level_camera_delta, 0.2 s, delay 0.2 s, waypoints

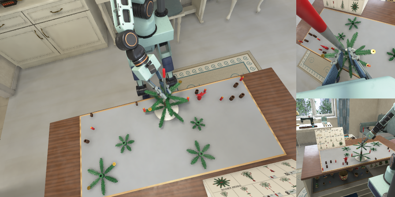R -5 633 329, 45 82 -36, -63 0 -77, 20. Camera 849, -12 90 43, 99 13 0

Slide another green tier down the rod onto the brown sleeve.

R500568502500500501480
